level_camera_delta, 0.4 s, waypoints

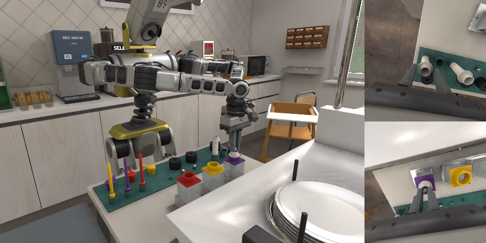R 178 329 733, 0 100 0, -80 0 -60, 13. L 224 356 978, 0 100 0, -80 0 -60, 44. Base. Camera 1279, -1 30 95, 100 2 0

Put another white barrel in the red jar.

R500500500500501500497 L500500500500499500488 B500500500
